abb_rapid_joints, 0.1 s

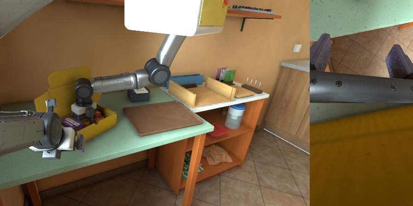R joints 18 0 -53 73 10 -81 56, 406 31 28, 10 -1 -99, -9 -100 0, 42. L joints -24 63 -37 122 27 -22 0, 227 258 122, 38 -52 -76, -80 -60 0, 94. Torso joints 535. Base. Camera -209 522 485, 42 -80 -42, -87 -49 6
T_ROB_R: MoveAbsJ [18.3,-0.2,-53.0,72.6,9.6,-80.7,55.9], vmax, fine, tool0;
T_ROB_R: g_MoveTo 41.9;
T_ROB_L: MoveAbsJ [-24.2,63.0,-37.4,122.3,26.9,-21.7,-0.1], vmax, fine, tool0;
T_ROB_L: g_MoveTo 94.0;
Set_torso [534.9];
Set_base [0.0,0.0,0.0];

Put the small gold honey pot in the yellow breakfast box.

T_ROB_R: MoveAbsJ [18.3,-0.1,-52.9,72.7,9.6,-80.6,55.9], vmax, fine, tool0;
T_ROB_R: g_MoveTo 56.9;
